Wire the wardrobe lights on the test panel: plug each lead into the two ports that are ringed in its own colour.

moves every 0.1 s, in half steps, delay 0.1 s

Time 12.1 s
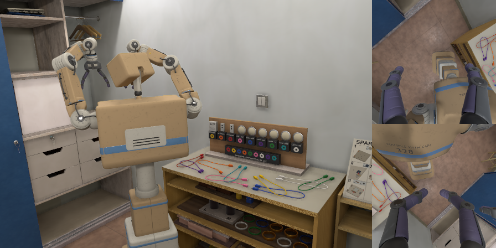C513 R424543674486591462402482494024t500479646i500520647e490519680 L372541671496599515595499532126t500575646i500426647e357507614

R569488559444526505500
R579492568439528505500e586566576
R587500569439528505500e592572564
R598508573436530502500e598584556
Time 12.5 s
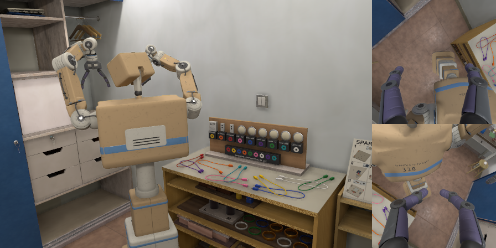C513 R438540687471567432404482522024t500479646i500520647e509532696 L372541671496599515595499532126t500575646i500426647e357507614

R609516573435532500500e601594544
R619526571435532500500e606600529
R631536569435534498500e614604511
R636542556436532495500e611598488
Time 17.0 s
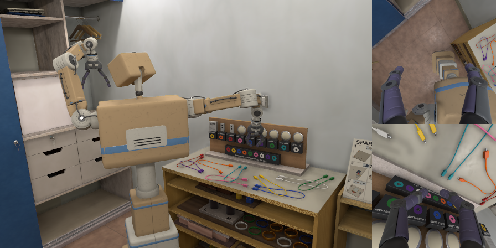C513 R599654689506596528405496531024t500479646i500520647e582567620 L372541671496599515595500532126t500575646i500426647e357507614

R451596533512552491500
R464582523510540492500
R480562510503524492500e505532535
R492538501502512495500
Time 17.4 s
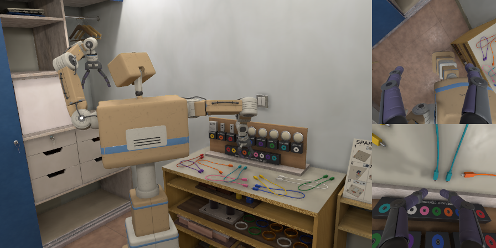C513 R591671695519593531417499556024t500479646i500520647e583576627 L372541671496599515595500532126t500575646i500426647e357507614

R497520497
R500510496
R501504497
hold
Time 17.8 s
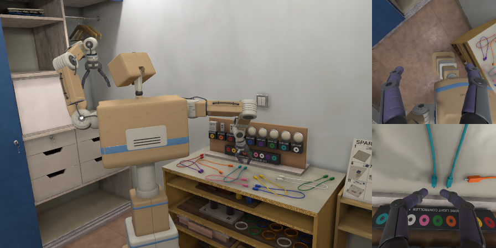C513 R591675695522593531419500559024t500479646i500520647e583577629 L373541671496599515595500532126t500575646i500426647e357507614

hold
hold
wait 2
R496496495
R494496496
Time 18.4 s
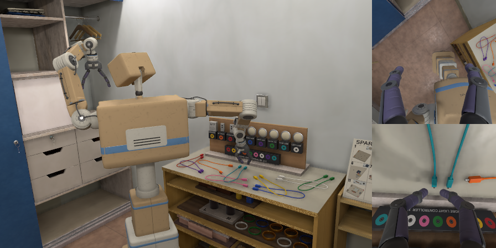C513 R591676694521593531419499559024t500479646i500520647e583577629 L373541671495599515595500532126t500575646i500426647e357507614

hold
hold
hold
R499516498t500502499i500497499
R500534500499500498500t500507498i500490497
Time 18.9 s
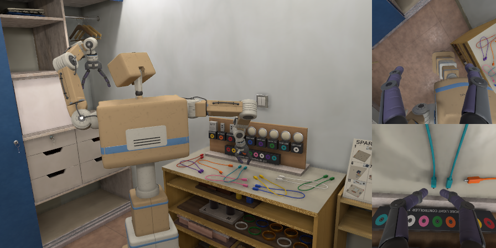C513 R591677694521593530419500559024t500479646i500520647e583578630 L372541671496599515595500532126t500575646i500426647e357507614

R500534500t500503499i500496499
R500524500t500507498i500490497
R499514498t500498502i500504502
R499508496
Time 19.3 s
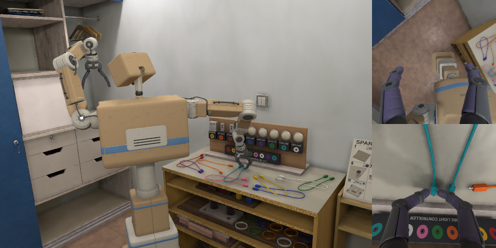C513 R591683695522593530419501559011t500485644i500512644e583579634 L373541671495599515595500532126t500575646i500426647e357507614

Rt500496502
hold
hold
Rt500505500i500496500
hold
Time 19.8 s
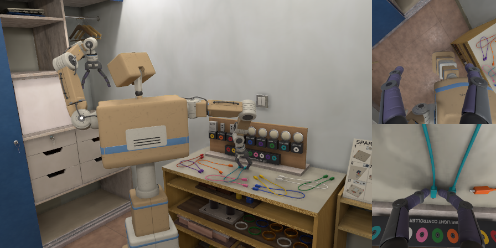C513 R591684695522593530419500559017t500483646i500516646e583579634 L372541671496599515595500532126t500575646i500426647e357507614

Ri500495500
Rt500505500i500495500
Rt500501499i500498499
Rt500511495i500484493
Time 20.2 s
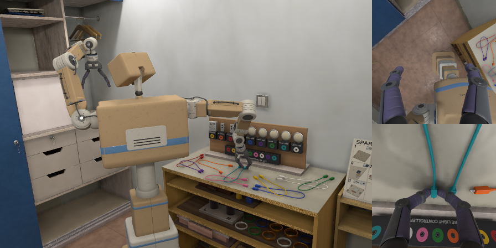C513 R591684695522593530419501559011t500486647i500513647e583579634 L372541671496599515595500532126t500575646i500426647e357507614

Rt500521489i500471483
Rt500527485i500463476
hold
hold
R499472498t500519490i500472484
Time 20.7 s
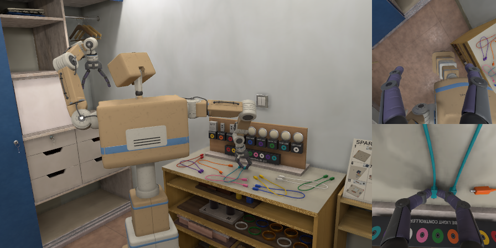C513 R591684695522593530419501559006t500489645i500511646e583579634 L373541671495599515595500532126t500575646i500426647e357507614

R506444493503500501500t500513494i500480490
R531422479506500504500t500512495i500481492e496478431
R557412464507498506500t500515493i500477489e488474421
R582418452504500505500t500518491i500474486
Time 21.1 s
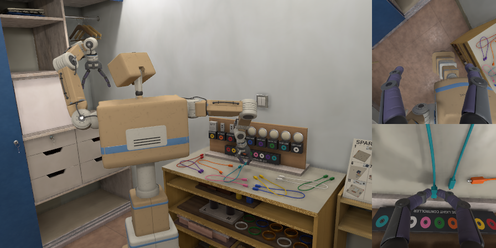C513 R595672692520592533419497558007t500488645i500512646e582575621 L372541671495599515595500532126t500575646i500426647e357507614

R599426446t500520490i500470483
R606432443499504498500t500523488i500467480
R605436443497504497500t500525486i500464477
R607436445497504497500
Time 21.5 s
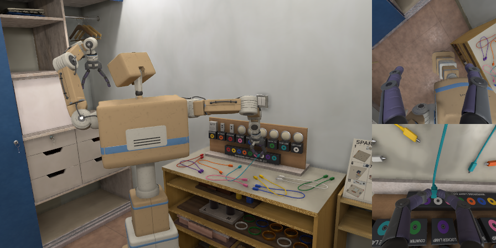C513 R616657681520592533420496559007t500489645i500512646e580567614 L373541671495599515595500532126t500575646i500426647e357507614

R602442449497502497500t500522488i500467480
R586460466496502495500t500516492i500474487
R564480488t500512495i500481491
R538494502499502496500t500513494i500479490
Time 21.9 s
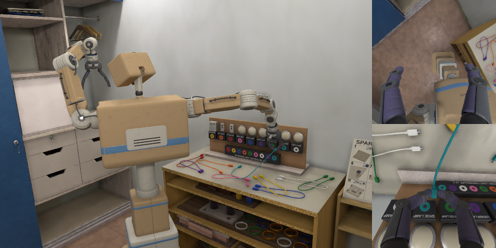C513 R637647673522593530420499561007t500489645i500512646e581563620 L373541671496599515595500532126t500575646i500426647e357507614

R517502506t500511495i500483492
R507504506
R503502503
hold
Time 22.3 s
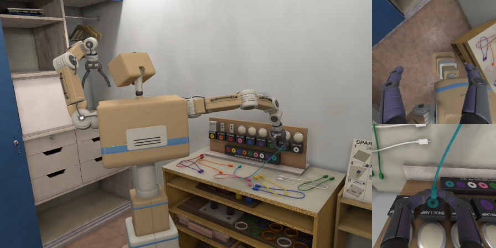C513 R641648675523593529421500561008t500488645i500512646e582564623 L372541671496599515595500532126t500575646i500426647e357507614

hold
hold
hold
hold
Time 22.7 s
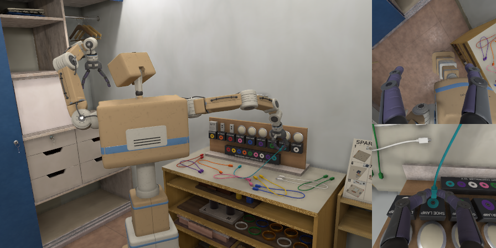C513 R641648675523593529421500561008t500488645i500512646e582564624 L373541671496599515595500532126t500575646i500426647e357507614

hold
hold
hold
hold
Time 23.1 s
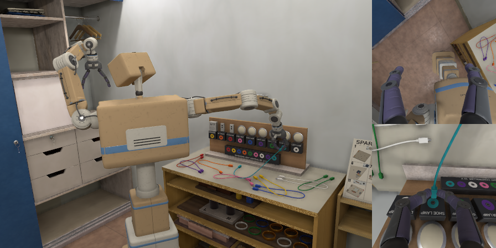C513 R641648675523593529421500561008t500488645i500512646e582564623 L373541671495599515595500532126t500575646i500426647e357507614

R507496506497498503500
R511494513495496504500
R512496515497498503500
R509496512498500501500
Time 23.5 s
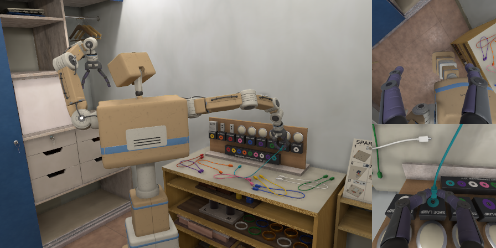C513 R643648677521594528420500560008t500488645i500512646e583564630 L373541671495599515595500532126t500575646i500426647e357507614

R507496508
R507494506
R504496505
R502498506
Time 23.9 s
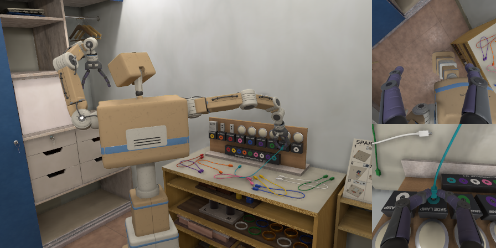C513 R645648679520594527420500560008t500488645i500512646e583565634 L372541671496599515595500532126t500575646i500426647e357507614

R504498505
R504496505t500514494i500479490
R505498507t500517492i500475487
R506498509t500519490i500471484
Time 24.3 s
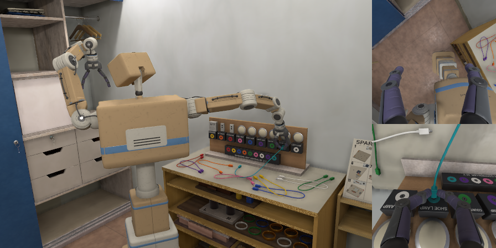C513 R645648680520594527420500560007t500488645i500512646e583565636 L372541671496599515595500532126t500575646i500426647e357507614

R506498510t500521488i500468481
R507498512t500524487i500465478
Rt500524487i500463477
hold
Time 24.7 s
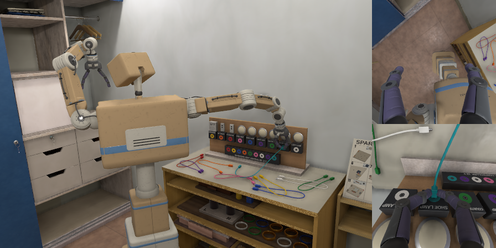C513 R646648681520594527420500560006t500489645i500512646e583566639 L372541671496599515595500532126t500575646i500426647e357507615

hold
hold
hold
hold
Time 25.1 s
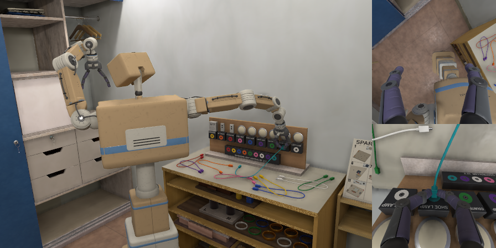C513 R646648681520594527420500560006t500489645i500512646e583566639 L372541671496599515595500532126t500575646i500426647e357507615

hold
hold
hold
hold
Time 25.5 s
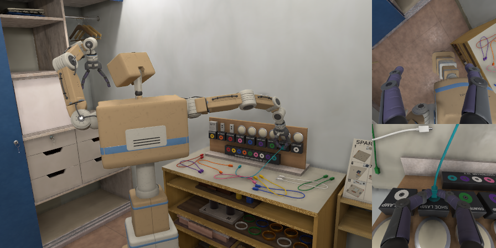C513 R646648681520594527420500560006t500489645i500512646e583566639 L372541671496599515595500532126t500575646i500426647e357507615

R506500509
R506500510
hold
hold
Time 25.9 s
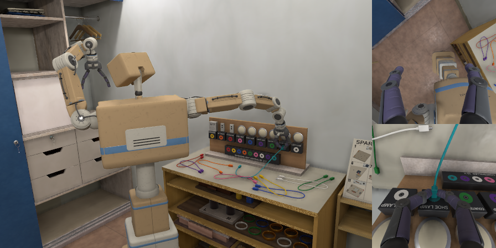C513 R646648681520594527420500560006t500489645i500512646e583566640 L372541671496599515595499532126t500575646i500426647e357507615

R506500509
hold
hold
hold
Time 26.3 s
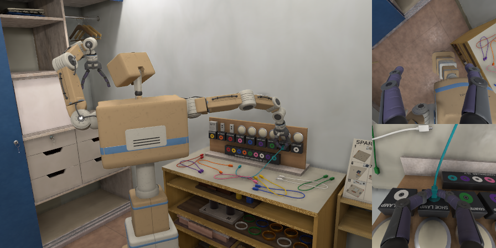C513 R646648681520594527420500560006t500489645i500512646e583567640 L372541671496599515595499532126t500575646i500426647e357507615

hold
hold
hold
hold
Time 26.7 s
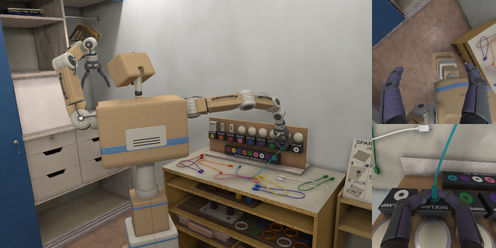C513 R646648681520594527420500560006t500489645i500512646e583567640 L372541671496599515595499532126t500575646i500426647e357507615

R506500510
R507502512
hold
hold
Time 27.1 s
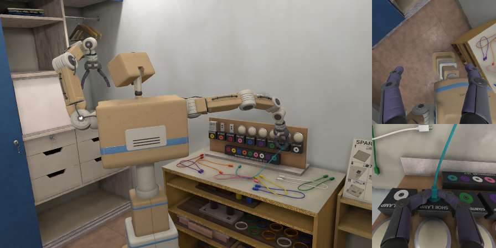C513 R646649681520594526420500560006t500489645i500512646e583567640 L372541670496599515595499532126t500575646i500426647e357507615

hold
hold
hold
hold
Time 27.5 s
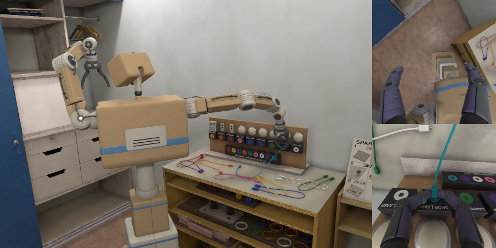C513 R646649681520594526420500560006t500489645i500512646e583567640 L372541670496599515595499532126t500575646i500426647e357507615

hold
hold
R509502516
hold
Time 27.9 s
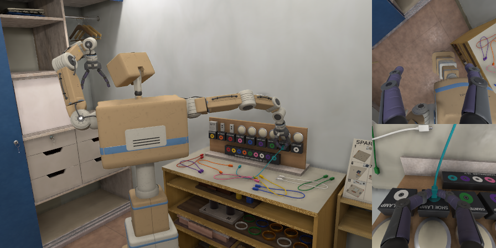C513 R646649681520594526420500560006t500489645i500512646e583567641 L372541670496599515595499532126t500575646i500426647e357507615

R509502516
hold
hold
R504504509t500513494i500480491
R497504503t500501500i500499500
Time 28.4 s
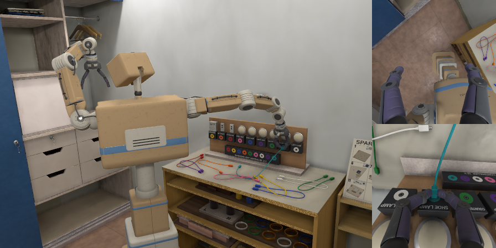C513 R646649681520594526420500560006t500489645i500512646e583567640 L372541670496599515595499532126t500575646i500426647e357507615

R496504501t500498500i500502500
R496502501t500496500i500504500
R496500500t500494500i500506500
R491496495t500493500i500506500
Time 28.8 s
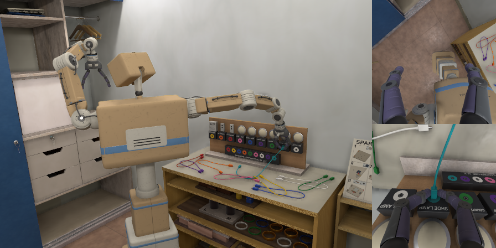C513 R646649681521594527420500560013t500485645i500515646e583566638 L373541671495599515595500532126t500575646i500426647e357507615

R483476479501496502500t500494501i500504501
R471458464503490503500t500497501
R445450459504474505500
R421454463505458507500t500504500i500496500
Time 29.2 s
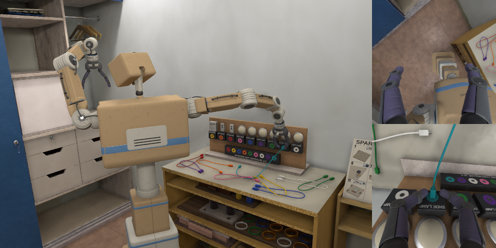C513 R642644677518594529417499556025t500479646i500520647e582560627 L372541671496599515595500532126t500575646i500426647e357507614

R398472470504446509500t500506498i500490497e480472428
R383496476502442510500t500504500i500497500
R380512479502440510500t500507498i500490497
R379522477502440510500t500498501i500502501
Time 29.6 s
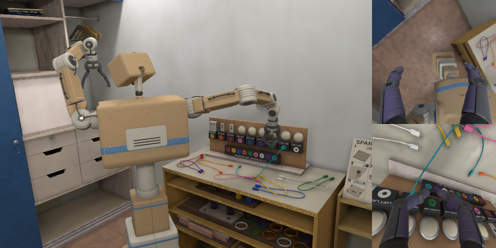C513 R620640671501594534402493520014t500484645i500514646e577555612 L372541671495599515595500532126t500575646i500426647e357508614

R379532477503440507500t500499501
R382538478504442505500
R382542478508446503500i500503501
R383542477510448503500e490520470
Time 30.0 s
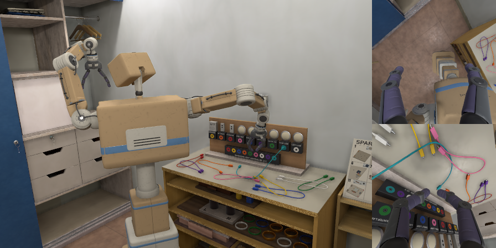C513 R594648667483593533403490477015t500484646i500515646e574555604 L373541671495599515595500532126t500575646i500426647e357507614

R385542477512450502500
R386542479512452502500e496502491
R387542480511454500500e506480519
R389542480513454499500e514474540
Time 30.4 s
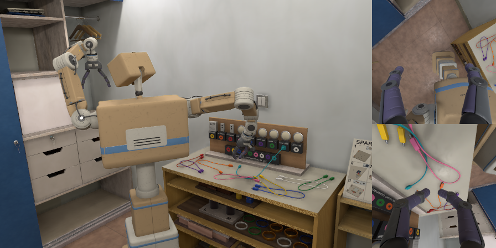C513 R566659662469590531420494440016t500484646i500516647e573556602 L373541671495599515595500532126t500575646i500426647e357507614

R390546479513456499500e523486558
R402548481510462498500e525514552
R429544485506474498500
R461538490502486499500
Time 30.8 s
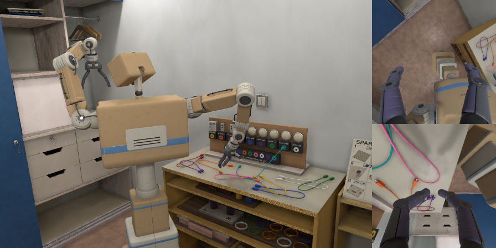C513 R547668658462588528439499421016t500484646i500516647e578558612 L373541671495599515595500532126t500575646i500426647e357508615

R483528494
R495516498
R499508498
R499504498
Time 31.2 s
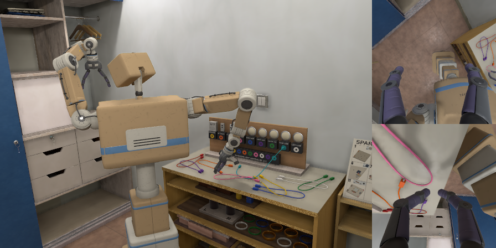C513 R544674658461588527442500419016t500484646i500516647e579562614 L373541671495599515595500532126t500575646i500426647e357508614

hold
hold
hold
R501512502501494497500
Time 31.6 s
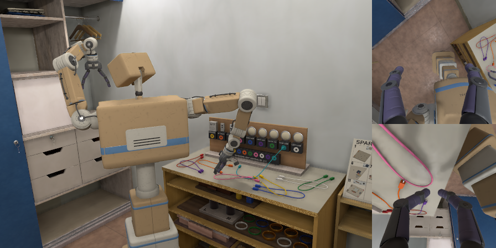C513 R544675658461588527442499419016t500484646i500516647e579563614 L372541671496599515595500532126t500575646i500426647e357508614

R500524504501488497500
R500524506502486499500
R500516504500490500500
R499512503499492498500
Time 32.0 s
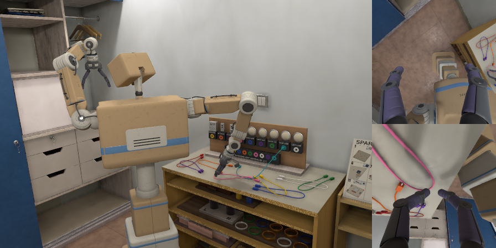C513 R544680659460588525449500414016t500484646i500516647e581567619 L373541671495599515595500532126t500575646i500426647e357508614

R499510498499494498500
R499512498
R497514499
R499512498e500516496
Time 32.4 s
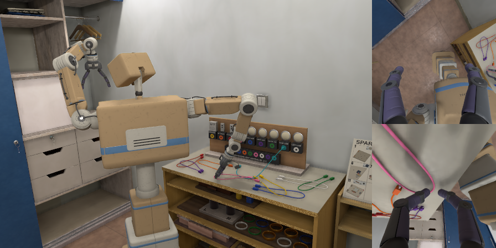C513 R544683659460589523451500413016t500484646i500516647e582569621 L372541671496599515595500532126t500575646i500426647e357508614

R499508498e498518484
Re498510490
R499500496
hold
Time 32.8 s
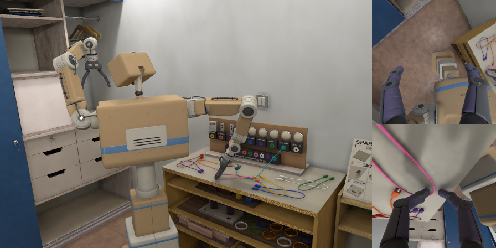C513 R544684659460588523451501413016t500484646i500516646e582572619 L372541671495599515595500532126t500575646i500426647e357507614

Rt500505500i500495500
hold
Rt500505500
Rt500506500i500495500
Rt500506500i500495500
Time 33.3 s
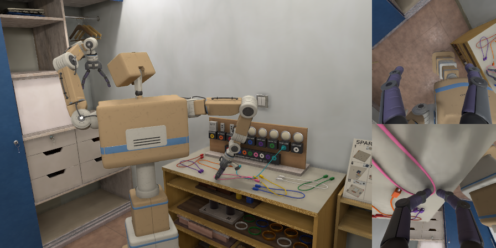C513 R544684660460588524451501413008t500487646i500511647e582572619 L373541671495599515595500532126t500575646i500426647e357507615

Rt500506500i500495500
Rt500506499i500495500
Rt500511495i500486493
Rt500521488i500472483
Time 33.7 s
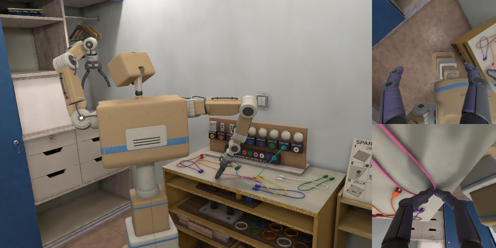C513 R544684660460588524451501413000t500493646i500506647e582572619 L372541671496599515595500532126t500575646i500426647e357507614

Rt500527483i500463473
hold
R497496497
R486480508496498500500
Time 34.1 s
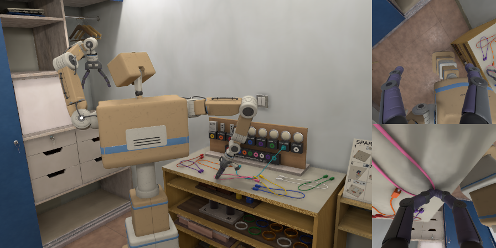C513 R544684659460589523451501413000t500495645i500505646e582572619 L373541671495599515595500532126t500575646i500426647e357507614

R470464523493496498500t500523486i500467477
R448462536496500501500t500519489i500472482
R432470546501506504500t500522487i500468479
R426482551505510507500t500524485i500465476
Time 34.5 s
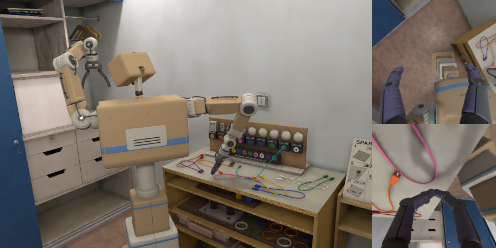C513 R534678667459589521450498413000t500495645i500505646e583570625 L372541671495599515595500532126t500575646i500426647e357507614

R424492552505510507500t500525484i500464474
R426504551503508503500e502532596
R429514548502508499500e493526630
R441520536502508495500t500522486i500467478e483524630
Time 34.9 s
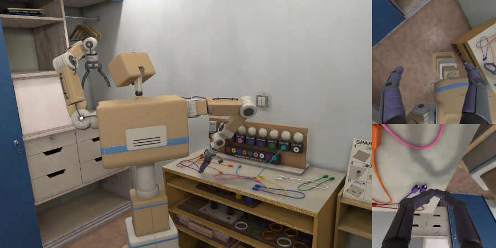C513 R518679678459587526445499417000t500495645i500505646e583576645 L373541671495599515595500532126t500575646i500426647e357508614

R461522522502506493500t500516490i500476485e477522604
R478518511t500509494i500485491e478518569
R487514505501502497500t500502498i500494497e483514543
R492506501t500500499i500499499
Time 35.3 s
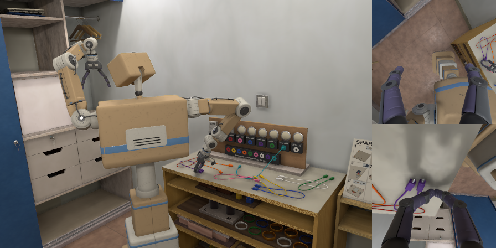C513 R512684682463589527442501418000t500494645i500505645e578580661 L372541671496599515595500532126t500575646i500426647e357507614

Rt500500499
Ri500499499
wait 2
Rt500498501i500501502
R505488496501500502500
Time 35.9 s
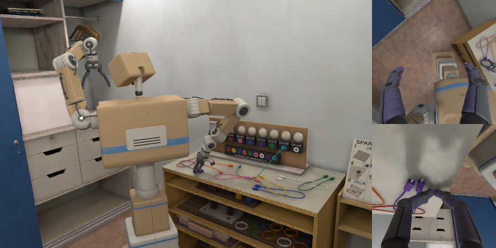C513 R512684682463589528442501418000t500492645i500507646e578581662 L373541671495599515595500532126t500575646i500426647e357507614

R515472490502500506500
R539468478503498507500t500500501i500499500e527466421
R570476464t500501501e520448419 Le501500502
R592486455t500502500i500498499e510438438
